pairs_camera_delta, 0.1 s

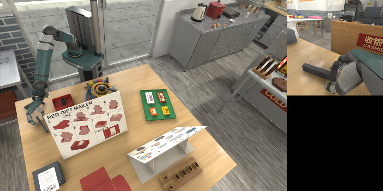R -680 169 1038, 31 87 37, -69 48 -54, 34, tips 15 22 124, 24 71 126, 7 71 125. Base. Camera 1007, 13 -64 -76

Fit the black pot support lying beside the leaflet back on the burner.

position x=+0 y=+0 z=+0 rotation rx=+0.0 ry=+0.0 rz=+0.1 grip=-11 thumb thumb_x=+0 thumb_y=+5 thumb_z=+0 index index_x=+0 index_y=-7 index_z=-1 middle middle_x=+0 middle_y=-5 middle_z=+0 | base forward=+0 left=+0 turn_left=+0.0
